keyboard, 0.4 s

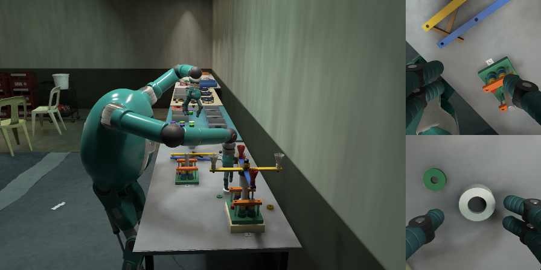R 121 651 1364, -1 100 0, 21 1 98, 59, tips 0 -39 145, 12 38 147, -12 38 146. L -60 409 1776, -8 99 -11, 82 1 -57, 59, tips 0 39 146, 12 -37 146, -12 -38 146. Base. Camera 1506, 0 29 96, 100 -1 0

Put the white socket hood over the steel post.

R> d2 f5 w1 L> d5 r31 w70 k2 q16
